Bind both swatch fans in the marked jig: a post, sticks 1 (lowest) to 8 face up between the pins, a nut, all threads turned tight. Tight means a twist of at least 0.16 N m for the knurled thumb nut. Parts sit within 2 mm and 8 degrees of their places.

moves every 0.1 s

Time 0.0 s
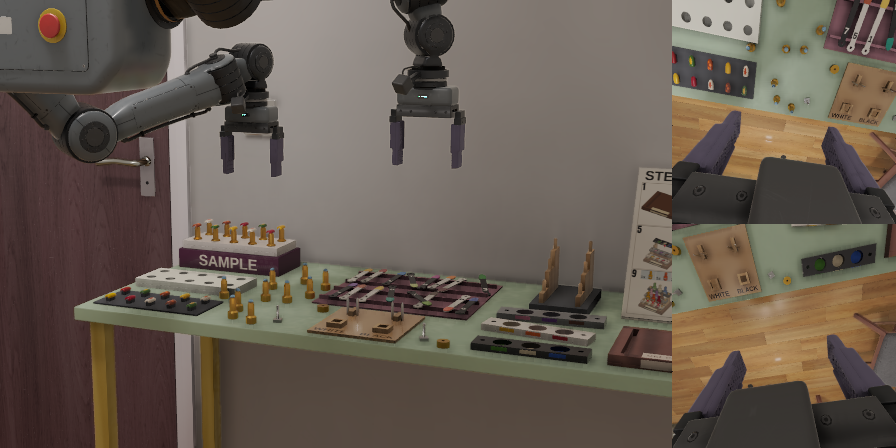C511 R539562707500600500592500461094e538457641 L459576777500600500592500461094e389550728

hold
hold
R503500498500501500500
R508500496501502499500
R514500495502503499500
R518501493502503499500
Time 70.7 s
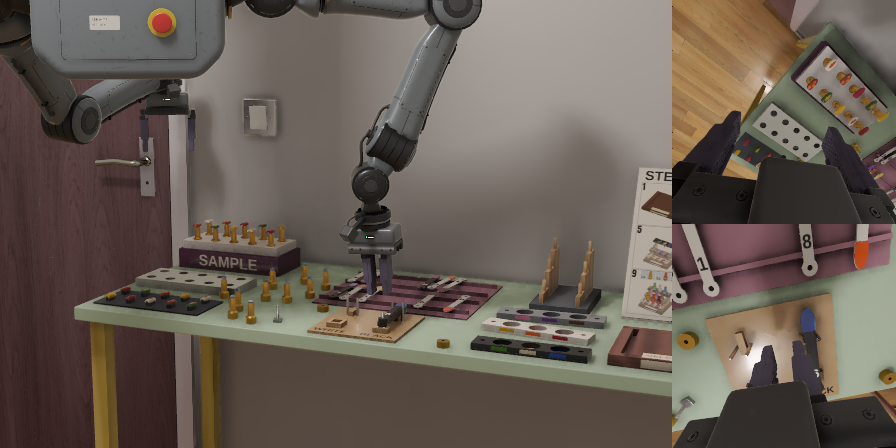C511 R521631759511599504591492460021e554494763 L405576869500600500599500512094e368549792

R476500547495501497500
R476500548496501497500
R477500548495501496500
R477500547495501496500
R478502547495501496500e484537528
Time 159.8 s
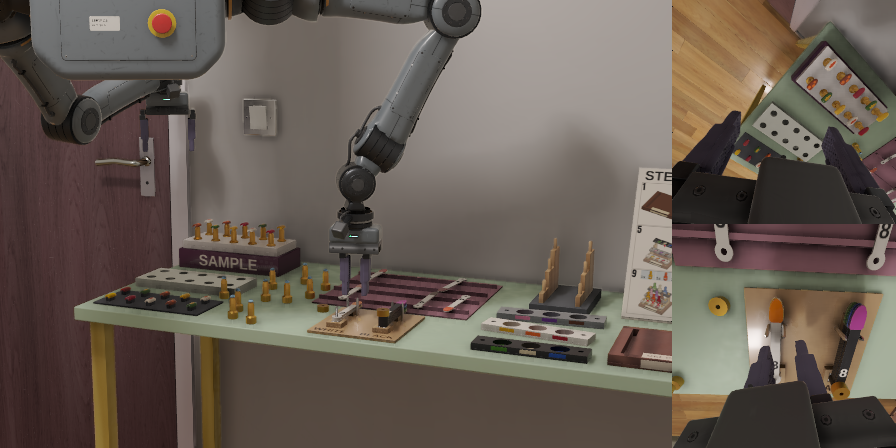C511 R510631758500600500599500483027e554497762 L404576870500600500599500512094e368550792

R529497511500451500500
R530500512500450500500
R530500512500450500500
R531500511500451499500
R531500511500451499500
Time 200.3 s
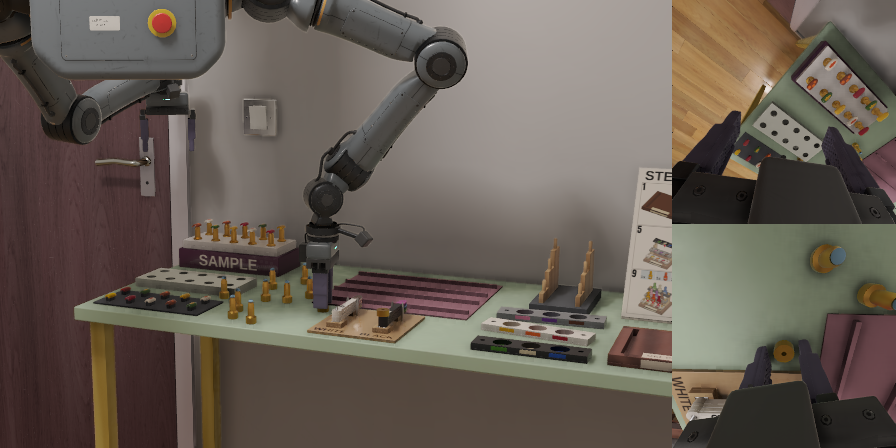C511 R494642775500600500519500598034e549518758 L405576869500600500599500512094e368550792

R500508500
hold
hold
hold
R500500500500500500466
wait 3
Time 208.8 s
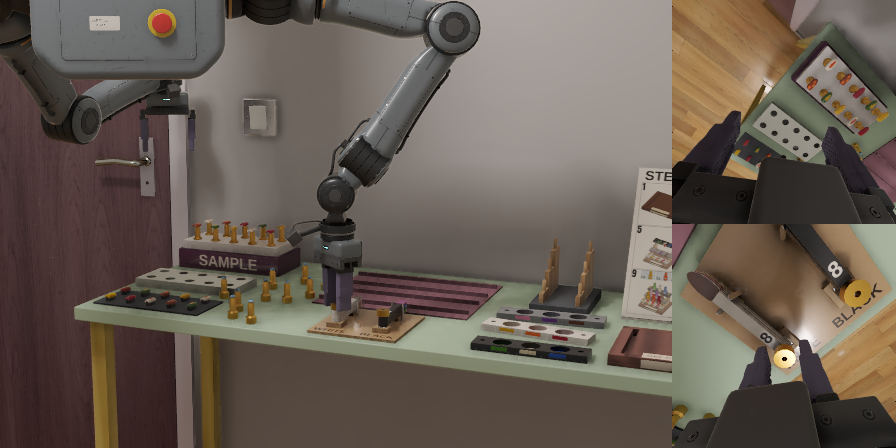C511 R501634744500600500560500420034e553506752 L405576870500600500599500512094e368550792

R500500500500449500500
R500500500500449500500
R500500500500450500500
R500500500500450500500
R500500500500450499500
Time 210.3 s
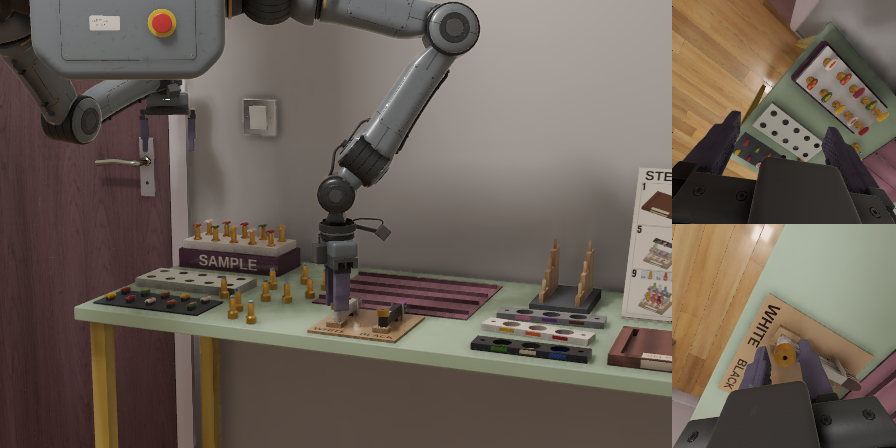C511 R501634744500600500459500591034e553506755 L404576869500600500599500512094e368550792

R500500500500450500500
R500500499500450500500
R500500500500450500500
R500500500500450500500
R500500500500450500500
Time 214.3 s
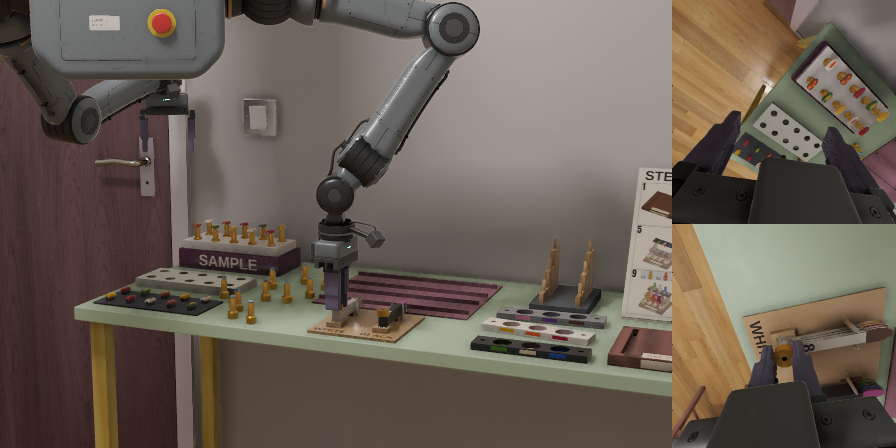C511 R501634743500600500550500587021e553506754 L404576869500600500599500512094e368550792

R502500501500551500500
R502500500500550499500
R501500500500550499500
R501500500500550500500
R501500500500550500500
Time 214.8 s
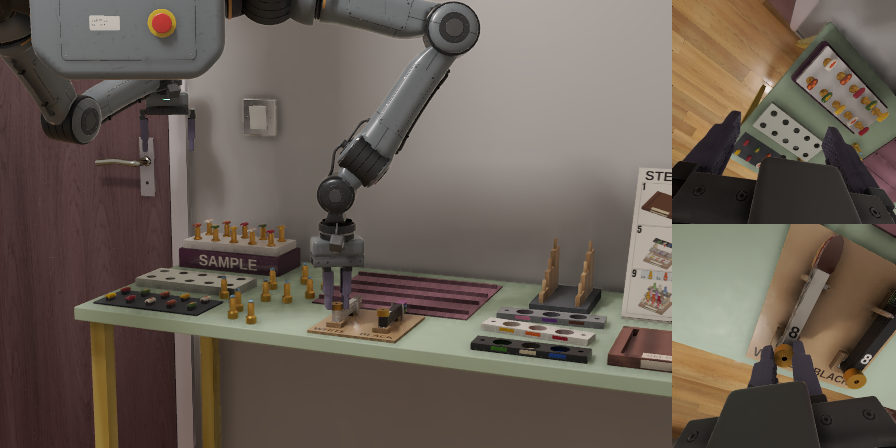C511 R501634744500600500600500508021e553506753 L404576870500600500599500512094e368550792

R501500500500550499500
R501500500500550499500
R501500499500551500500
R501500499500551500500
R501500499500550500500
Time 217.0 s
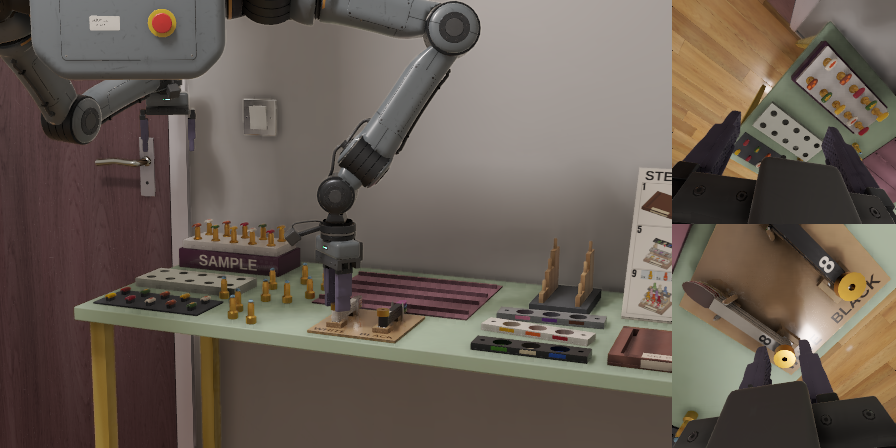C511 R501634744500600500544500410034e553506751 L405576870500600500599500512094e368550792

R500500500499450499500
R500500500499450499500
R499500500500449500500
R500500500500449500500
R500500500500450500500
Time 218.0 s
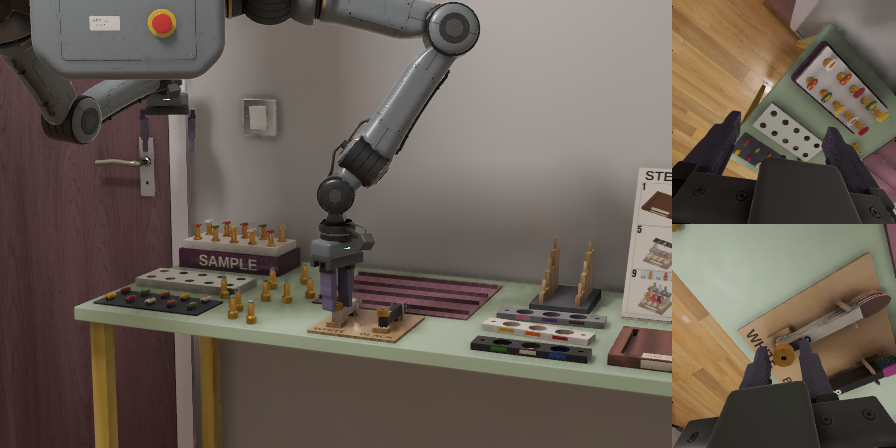C511 R501634743500600500560500580034e553506753 L404576870500600500599500512094e368550792

R500500500500449500500
R500500501500450500500
R500500500500450500500
R500500500500450500500
R500500500500450500500
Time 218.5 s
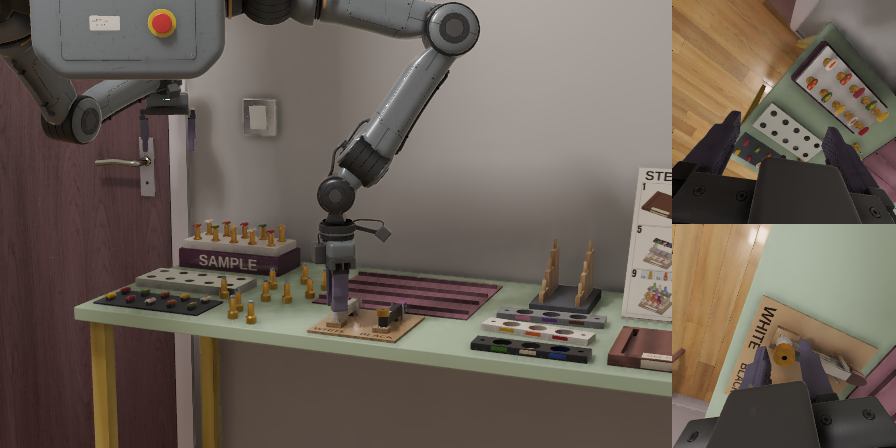C511 R501634743500600500468500595034e553506754 L404576870500600500599500512094e368550792

R500500500500450500500
R500500500500450500500
R500500500500449500500
R500500500500449500500
R500500500500450500500
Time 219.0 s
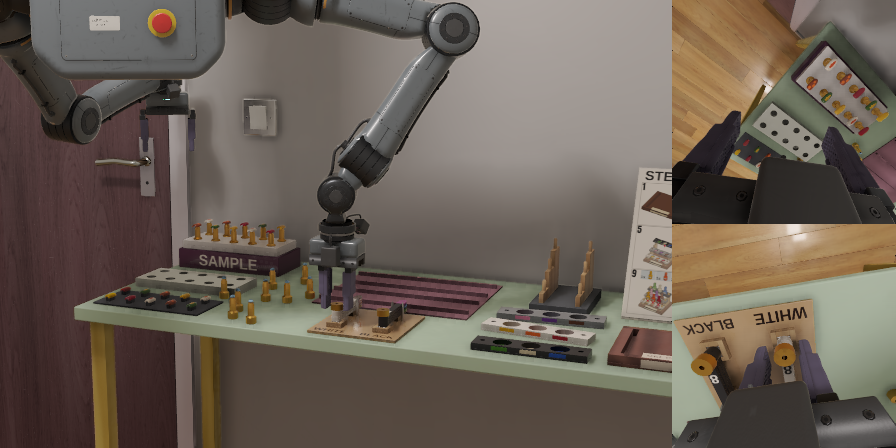C511 R501634744500600500404500527034e553506755 L404576870500600500599500512094e368550792

R500500500500450500500
R500500500500450500500
R500500500500450500500
R500499500500450500500
R500499500500450500500
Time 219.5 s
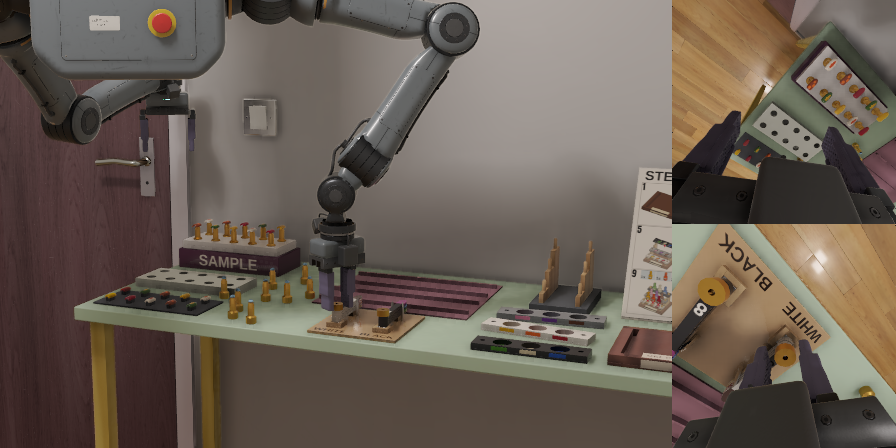C511 R501634744500600500417500444034e553506756 L404576869500600500599500512094e368550792

R500500500500449500500
R500500500500453500500
R500500500500471500500
hold
hold
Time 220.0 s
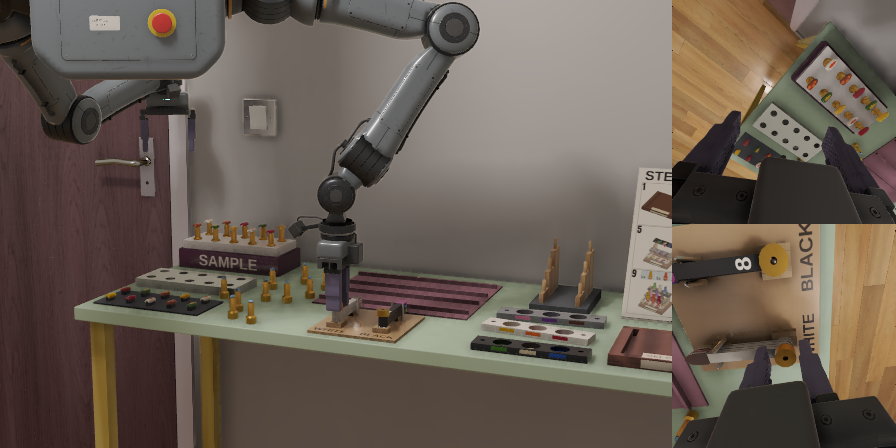C511 R501634744500600500469500405034e553506756 L404576870500600500599500512094e368550792

hold
R500500500500500500466
hold
hold
hold
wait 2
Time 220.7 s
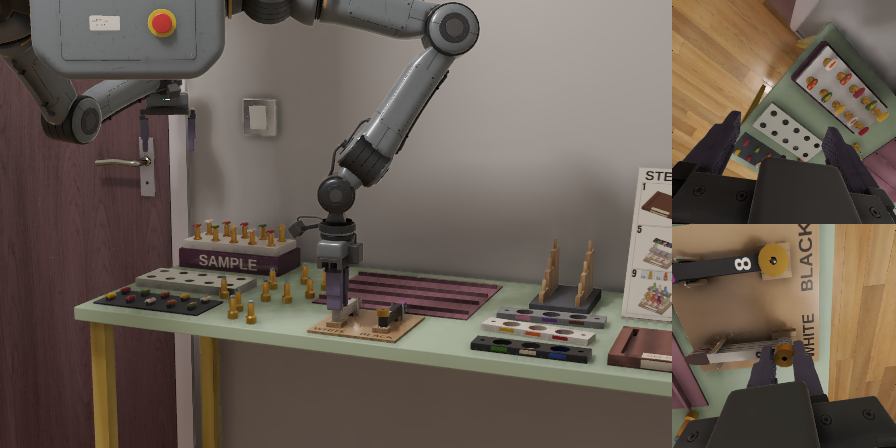C511 R501634744500600500469500405022e553506756 L404576869500600500599500512094e368550792

R500500500500512500500
R500500500500532500500
R500501500500546500500
R500501500500550500500
R500501500500550500500
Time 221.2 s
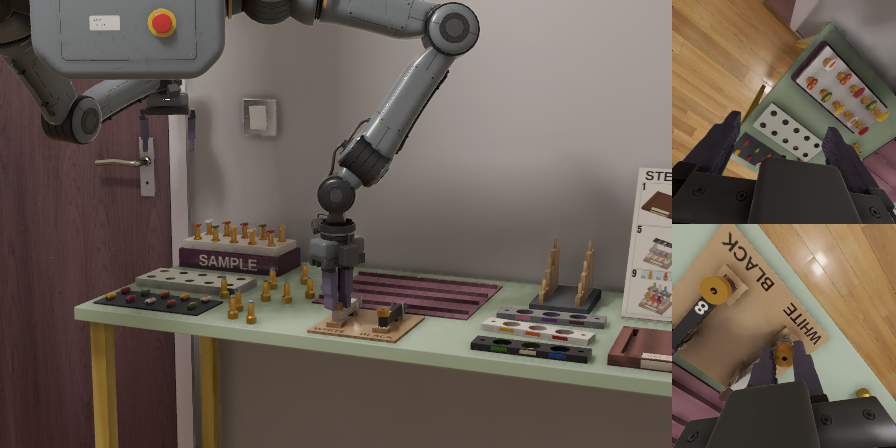C511 R501634743500600499414500449022e553506756 L405576869500600500599500512094e368550792

R500501501500550500500
R500501501501551500500
R500501501501551500500
R500501501500550500500
R500501501500550500500
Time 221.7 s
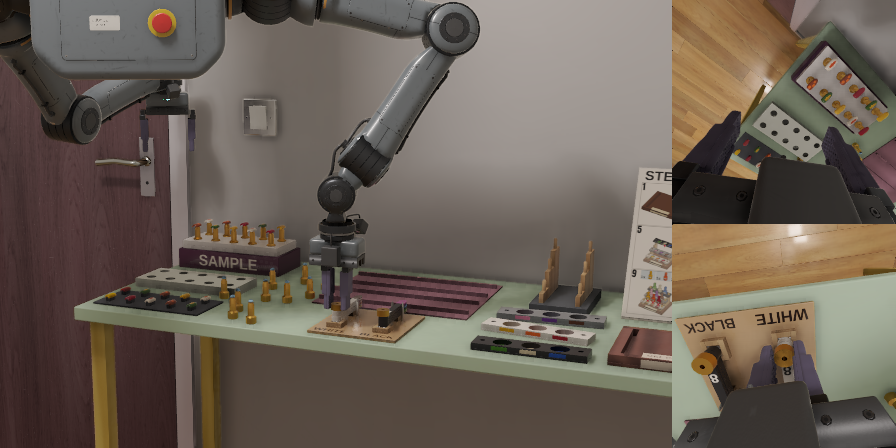C511 R501634743500600499409500542022e553506755 L405576869500600500599500512094e368550792

R500501501501551500500
R501501501501551499500
R501501502500550499500
R501501502500550500500
R501501501501551500500
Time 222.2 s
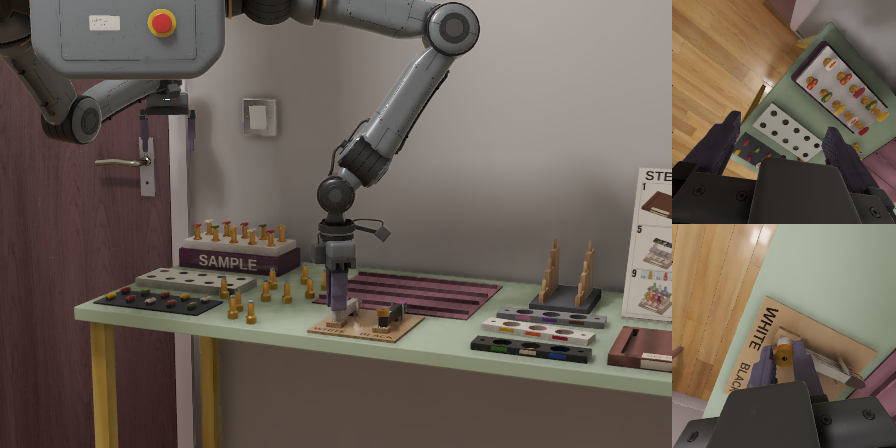C511 R501634743500600499484501599022e553506754 L404576869500600500599500512094e368550792

R502501501501551499500
R502501501500542499500
R502501501500528499500
R502501501501520499500
R502501501501517499500
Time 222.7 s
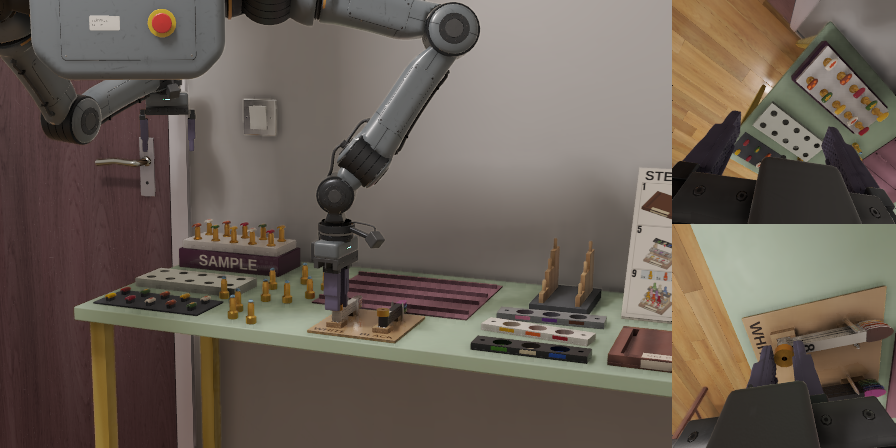C511 R501634743500600500542500591022e553506754 L404576869500600500599500512094e368550792

R502501501500516500500
R502501501500517500500
R502501500500524499500
R502501500500538499500
R502501500500539499500
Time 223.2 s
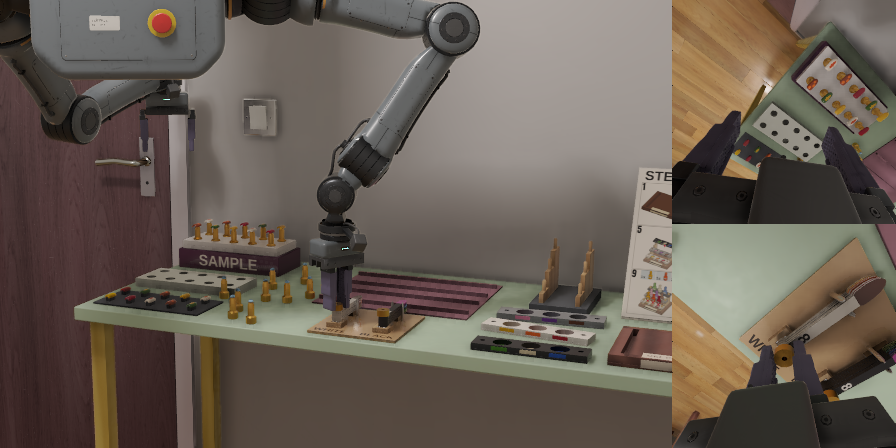C511 R501634744500600500584501555022e553506753 L404576870500600500599500512094e368550792

R502501500500528499500
R502501500500520499500
R502501500500517499500
R502501500500516499500
R502501500500516499500
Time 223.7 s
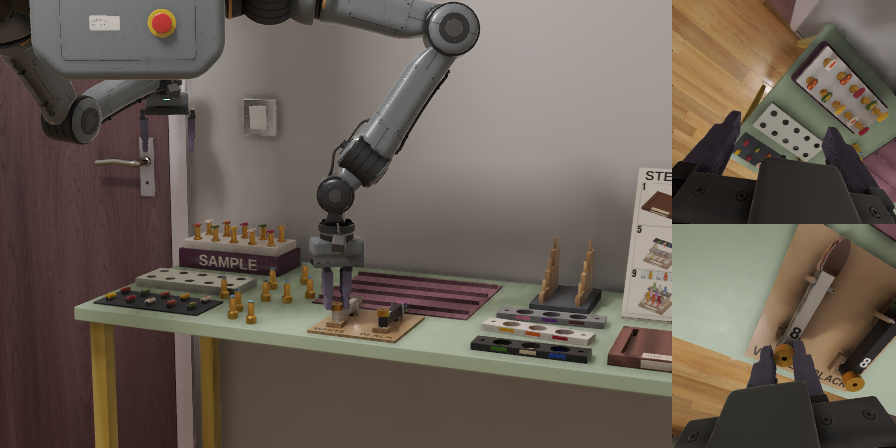C511 R501634744500600500598500519022e553506753 L404576870500600500599500512094e368550792

R502501500500524499500
R502501500500538499500
R502501499500547499500
R502501499500550500500
R501501499500550500500
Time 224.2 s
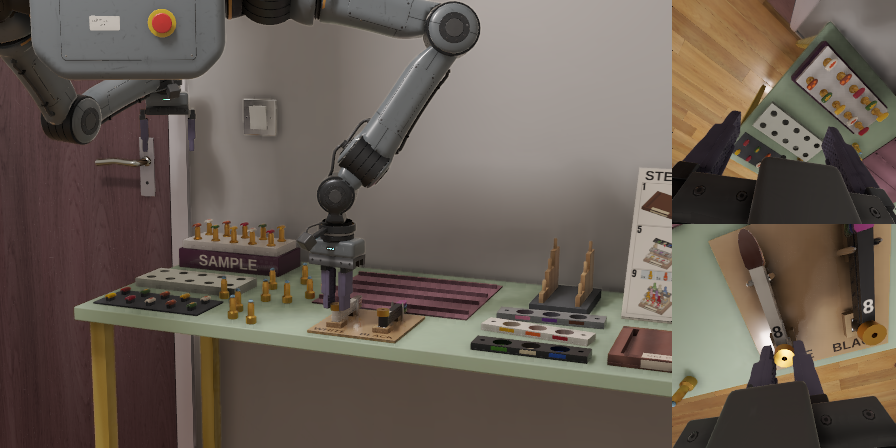C511 R501634744500600500582500443022e553506752 L404576870500600500599500512094e368550792

R501501499500550499500
R501501499500551499500
R501501499500551500500
R501501499500539500500
R500501500500518500500
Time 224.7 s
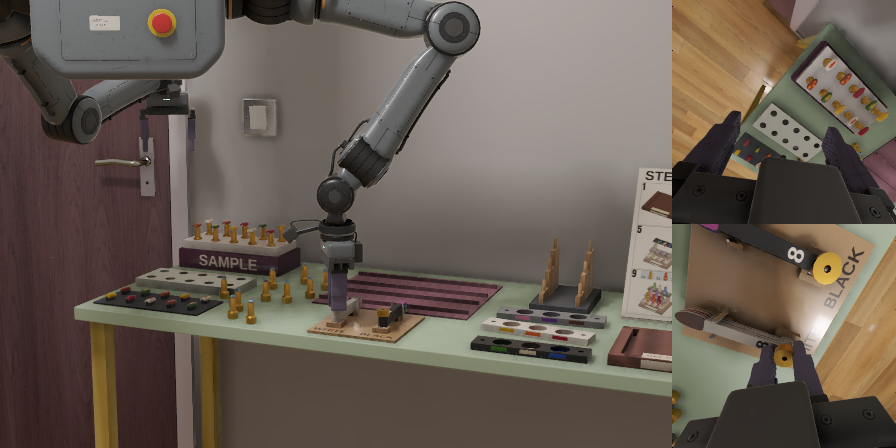C511 R501635744500600500516500401022e553506751 L405576870500600500599500512094e368550792

hold
hold
R500501500500500500512
hold
hold
hold
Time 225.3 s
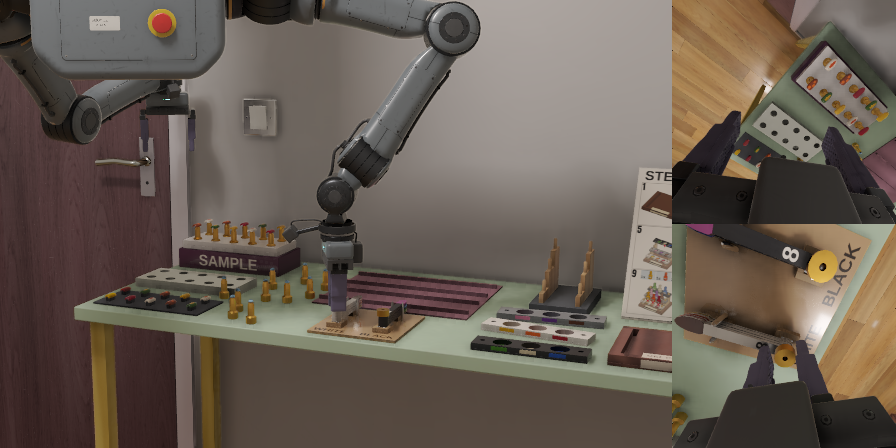C511 R501635744500600500512500401034e553506750 L405576870500600500599500512094e368550792

R500500500
hold
R500500500500496500500
R500500499499478500500
R500500500499459500500
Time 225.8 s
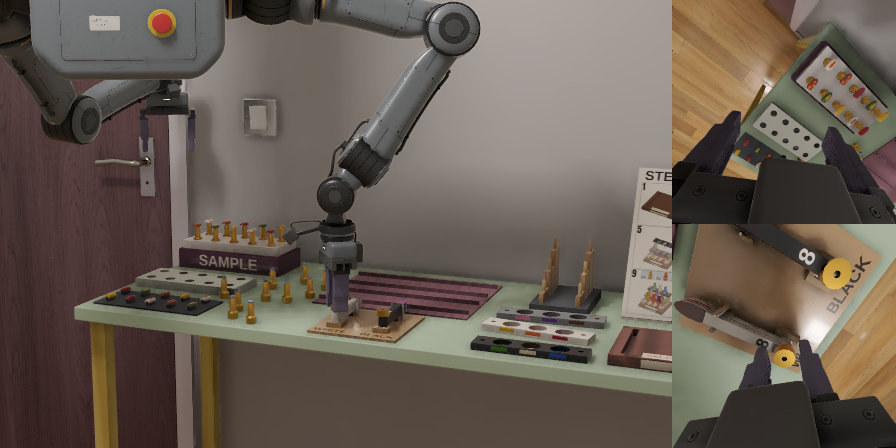C511 R501635743500600500526500404034e553506751 L404576869500600500599500512094e368550792

R500500500500451500500
R500500500500450500500
R500500500500450500500
R500500501500449500500
R500500500500449500500
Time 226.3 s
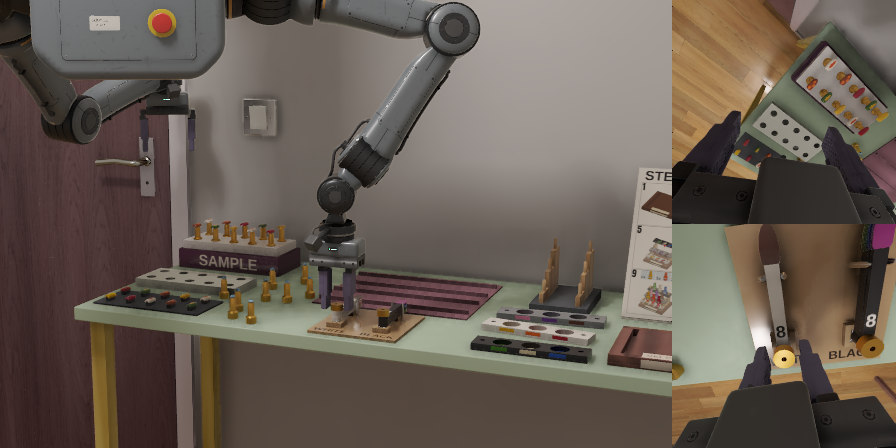C511 R501635744500600500594500467034e553506752 L405576870500600500599500512094e368550792

R500500499500450500500
R500500500500450500500
R500500500500450500500
R500500500500450500500
R500500500500450500500
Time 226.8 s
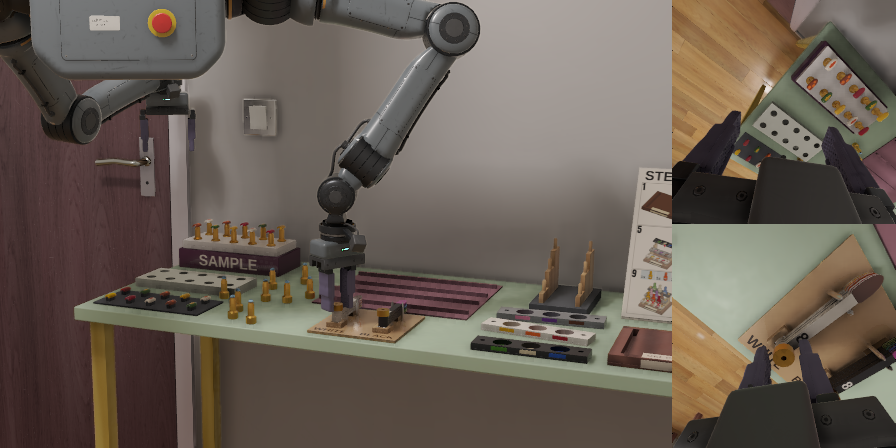C511 R501635744500600500581500559034e553506753 L404576869500600500599500512094e368550792

R500500500500449499500
R500500500500449499500
R500500500500450500500
R500500500500450500500
R500500500500450500500
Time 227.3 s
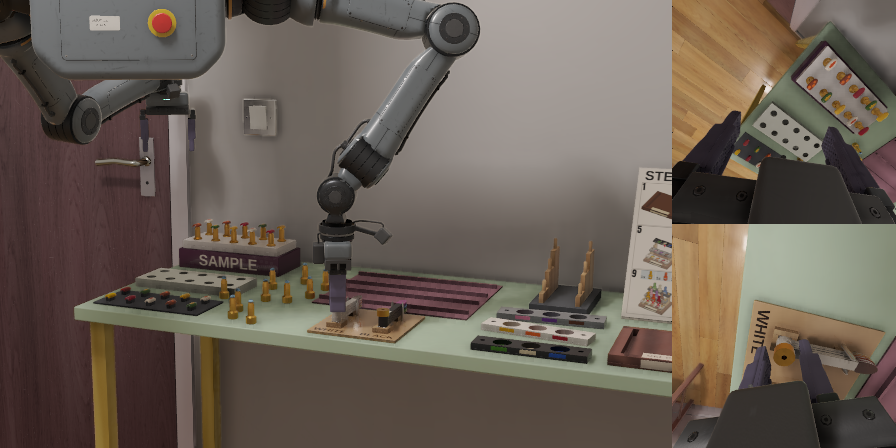C511 R501635744500600500487500599034e553507754 L405576869500600500599500512094e368550792

R500500500500450500500
R500500500500450500500
R500500501500449500500
R500500500500449500500
R500500499500450500500
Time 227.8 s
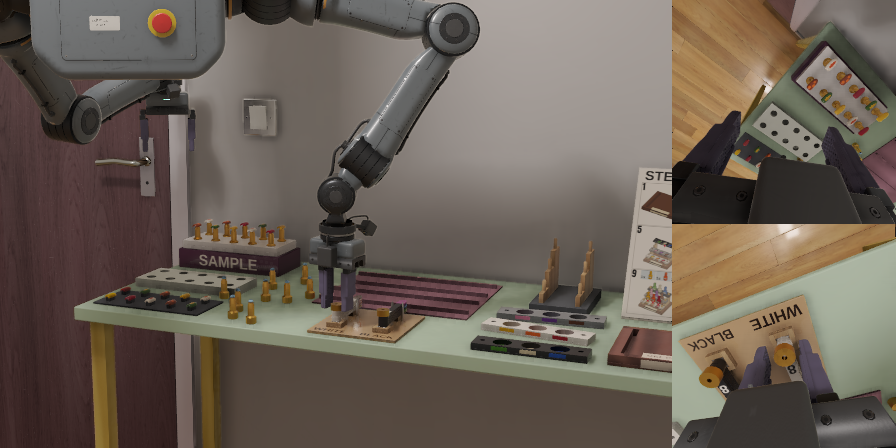C511 R501635743500600500411500545034e553507755 L405576870500600500599500512094e368550792

R500500500500450499500
R500500500500450499500
R500500500499450500500
R500500500499449500500
R500499500500449500500
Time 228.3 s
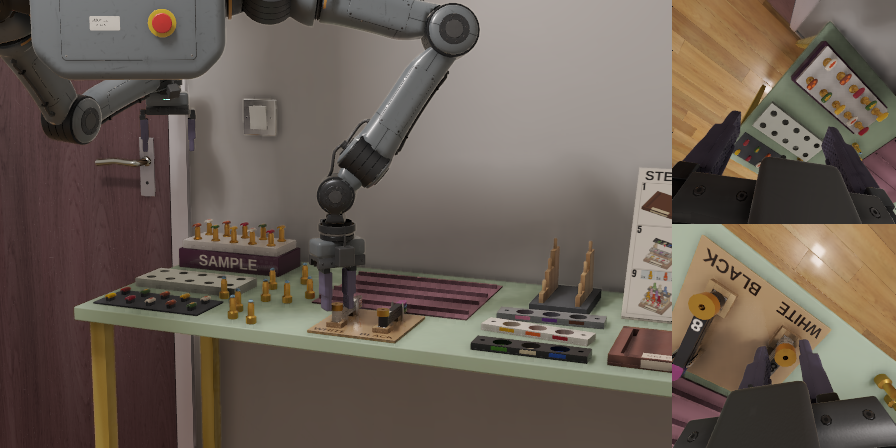C511 R501635744501600499408501460034e552507755 L405576870500600500599500512094e368550792

R500500500500450500500
R500500500500450500500
R500500500500453500500
R500500500500471500500
hold
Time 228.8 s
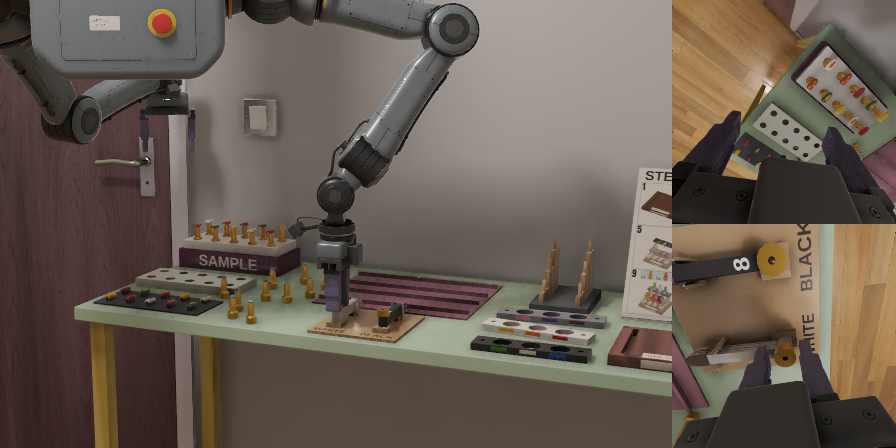C511 R501635744501600500468500405034e552507756 L404576870500600500599500512094e368550792

hold
hold
R500500500500500500466
hold
hold
hold
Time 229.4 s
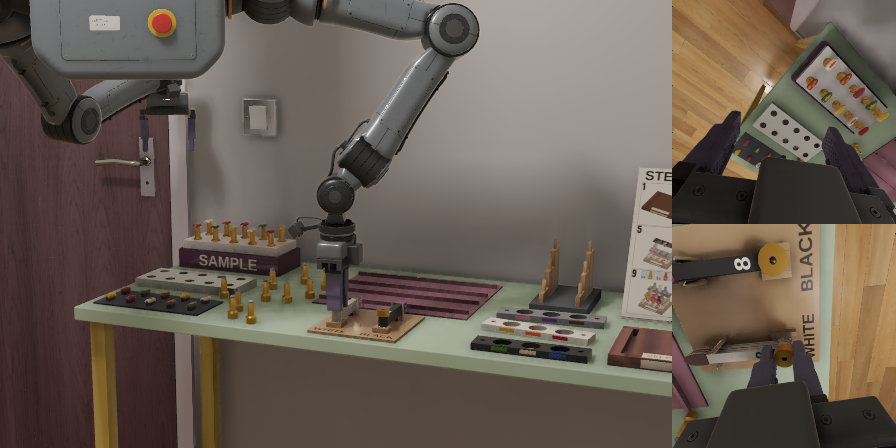C511 R501635744501600500468500405022e552507756 L404576869500600500599500512094e368550792

hold
hold
R500500500500512500500
R500500500500532500500
R500500500500545500500
R500500500500550501500
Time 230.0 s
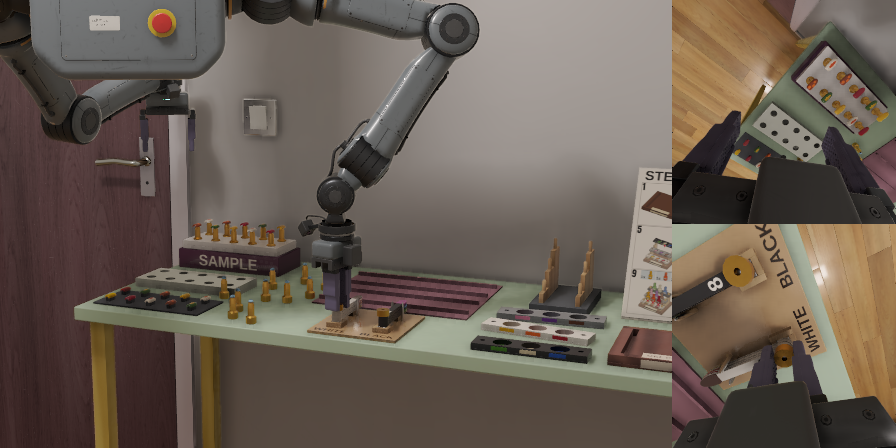C511 R501635743501600500432500426021e552507756 L404576869500600500599500512094e368550792

R500500500500551500500
R500500501500550500500
R500500501501542500500
R500500501501529500500
R500501501500520500500
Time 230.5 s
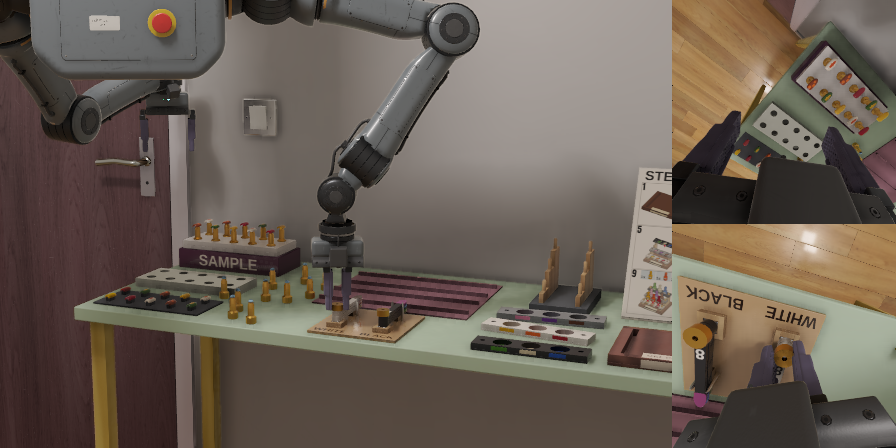C511 R501635743500600500400500499021e553507755 L404576869500600500599500512094e368550792

R500500501500517500500
R500500501501517500500
R500501501501517500500
R500500501500524500500
R500500501500538500500
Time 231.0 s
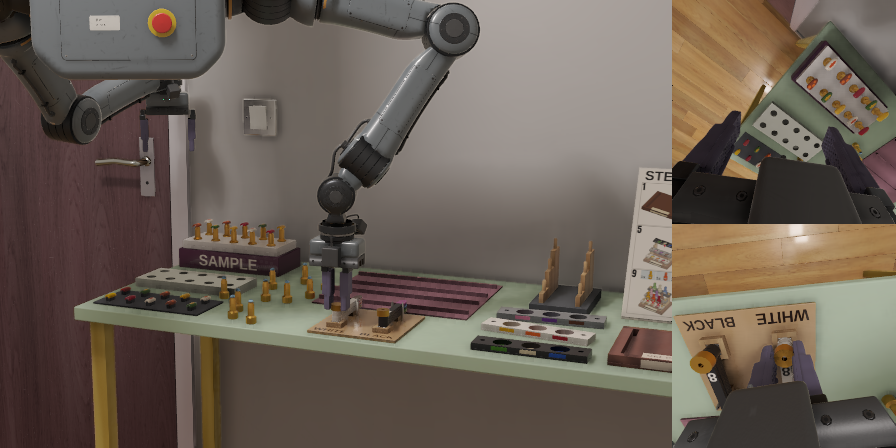C511 R501635743500600499407500536021e553507755 L405576869500600500599500512094e368550792

R500500501501547500500
R501500501501550500500
R501500502500550500500
R501500502500550499500
R501500501500551499500
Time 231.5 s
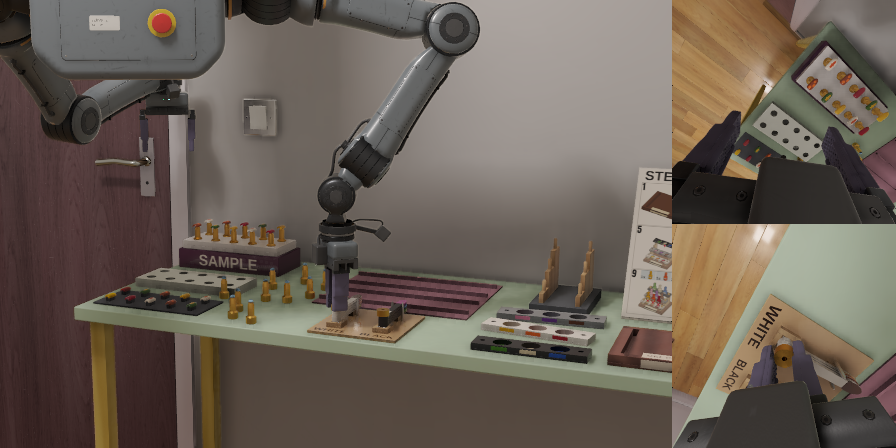C511 R501635743500600499474501597021e553506754 L404576869500600500599500512094e368550792

R501500501501551499500
R501500501501550499500
R501500501501550500500
R502500501500550500500
R502500501500550500500
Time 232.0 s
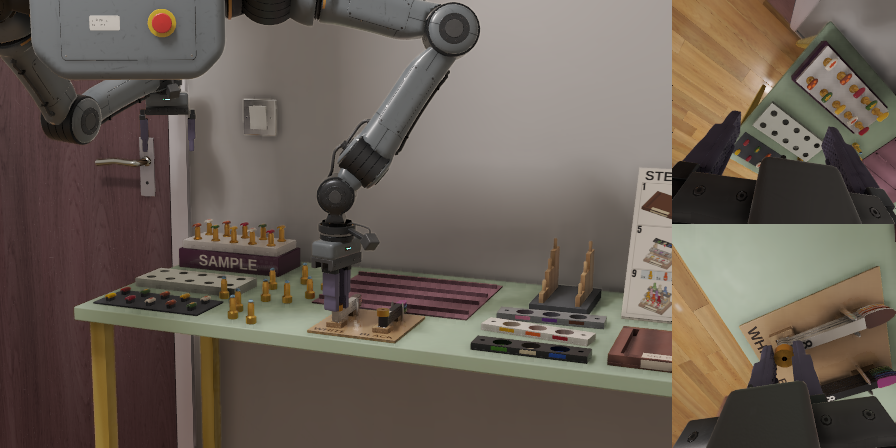C511 R501635743500600500566500575021e553506753 L404576869500600500599500512094e368550792

R502500500500550499500
R502500500500551499500
R502500500500551499500
R501500500500550499500
R501500500500542499500
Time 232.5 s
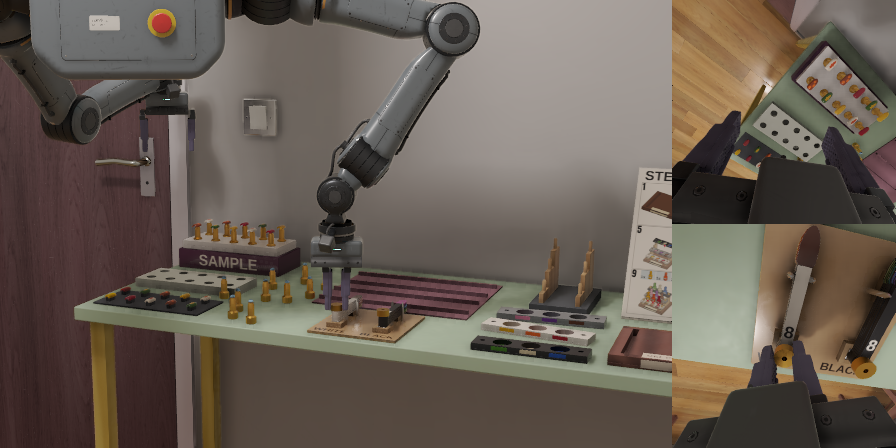C511 R501635744500600500599500488021e553506752 L404576869500600500599500512094e368550792

R501500499500529500500
R501500499500520500500
R501500499500517499500
R501500499500517499500
R501500499500517500500
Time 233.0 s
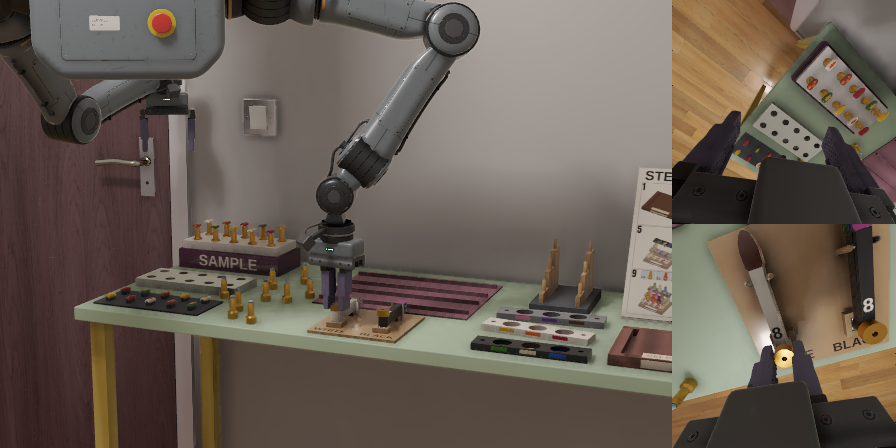C511 R501635744500600500585500447021e553506751 L404576870500600500599500512094e368550792

R501500499500517500500
R501500499500517500500
R501500499500517500500
R501500500499517499500
R501500500499517499500
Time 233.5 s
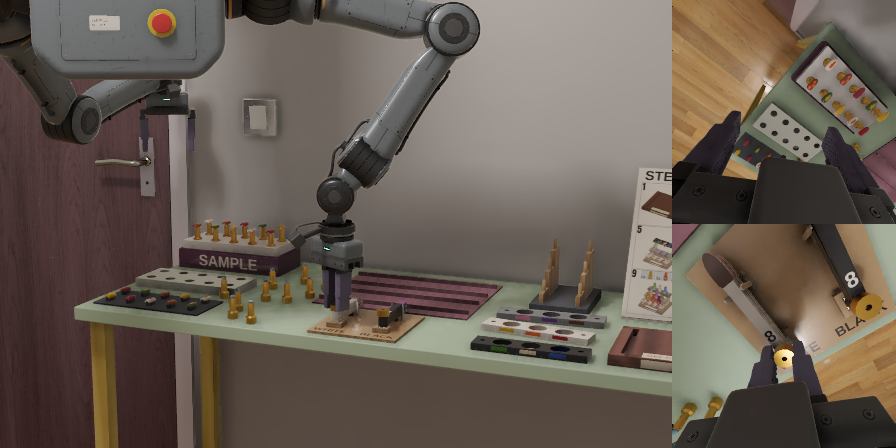C511 R501635744500600500564500423021e553506751 L404576870500600500599500512094e368550792

R501501499500517500500
R501501499500517500500
R501500500500518500500
R500500500500495500500
hold
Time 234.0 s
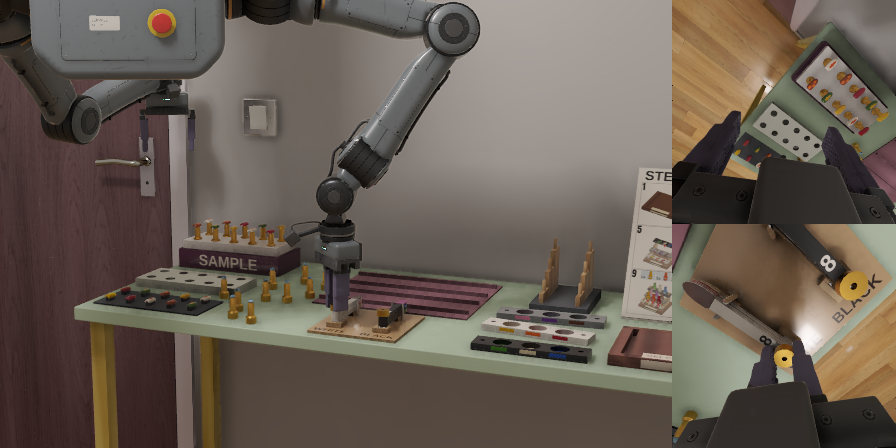C511 R501635744500600501549500413021e553506751 L405576869500600500599500512094e368550792

hold
hold
hold
R500500500500499500513
hold
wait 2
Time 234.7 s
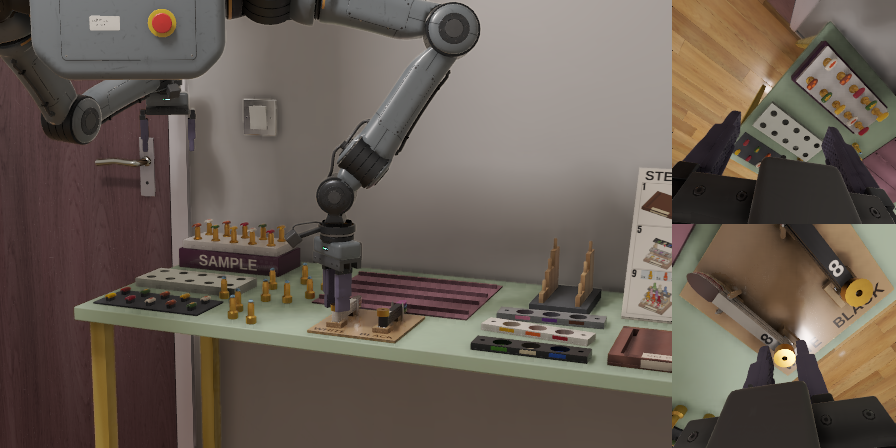C511 R501635744500600500552500415034e553506751 L404576870500600500599500512094e368550792

hold
hold
R500500500500491500500
R500500500500471500500
R500500500500454500500
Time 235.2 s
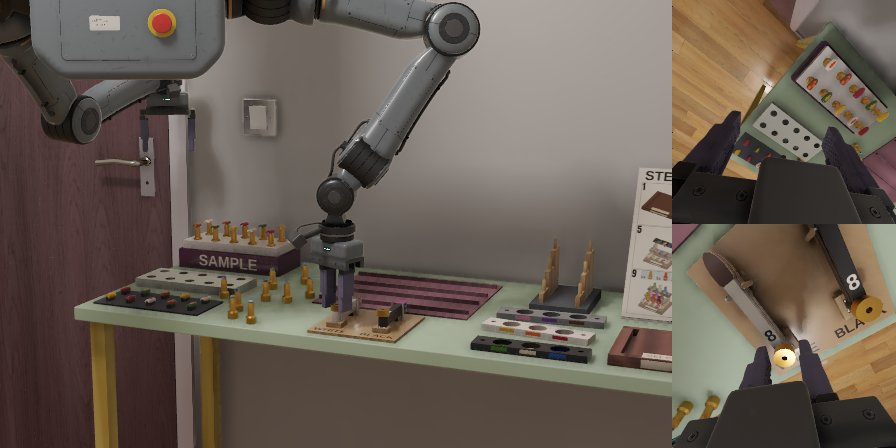C511 R501635744500600500569500427034e553506751 L404576869500600500599500512094e368550792

R500500500500448500500
R500499500500447499500
R500499500500448499500
R500500500500456500500
R500500500500476500500
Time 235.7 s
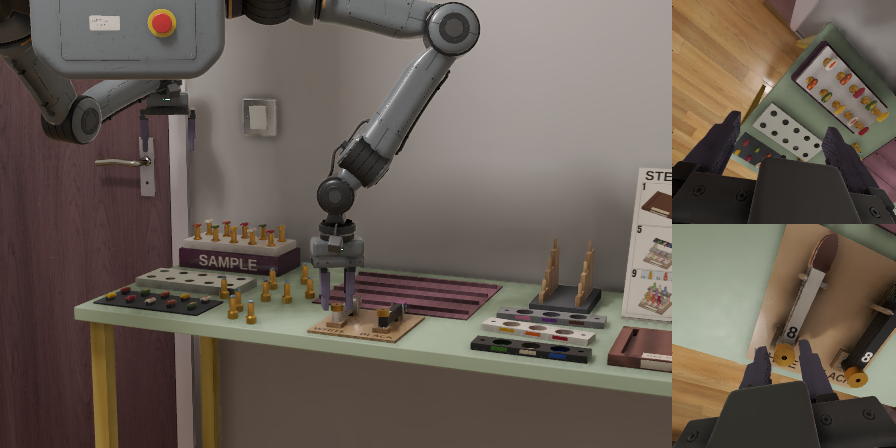C511 R501635744500600501598500519034e553506752 L404576870500600500599500512094e368550792

R500500500
hold
hold
R500500500500500500466
hold
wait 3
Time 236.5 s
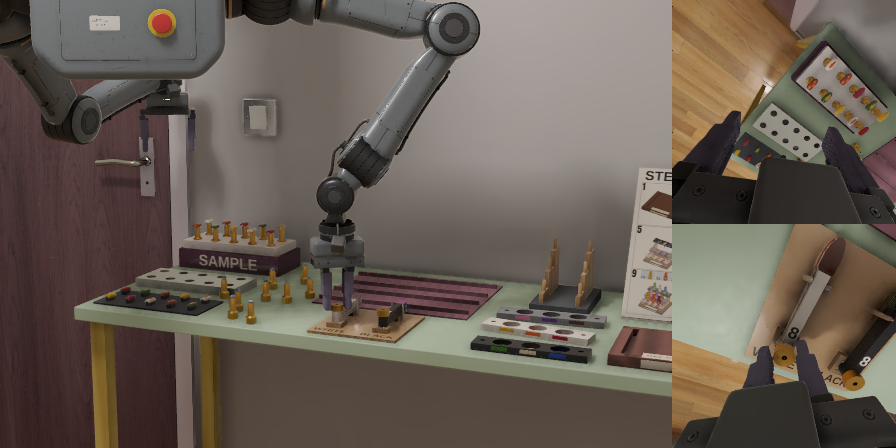C511 R501635744500600501598500521028e553506752 L404576870500600500599500512094e368550792

hold
R500500500500506500500
R500500500500520500500
R500500500500532500500
R500500500500537500500
